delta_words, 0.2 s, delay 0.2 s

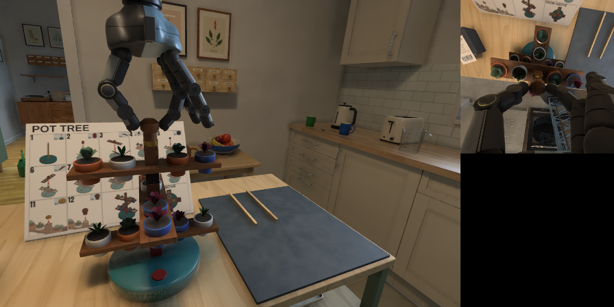R -144 70 419, 1 100 -1, 89 0 45, 32, tips 0 -29 175, 30 101 175, 0 27 178, -30 102 174. Camera 399, 2 29 96, 100 -5 0

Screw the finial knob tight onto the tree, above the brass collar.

R right 3 up 38 near 2 ccw 6 open 21t500487501i500517488m500511499r500514491
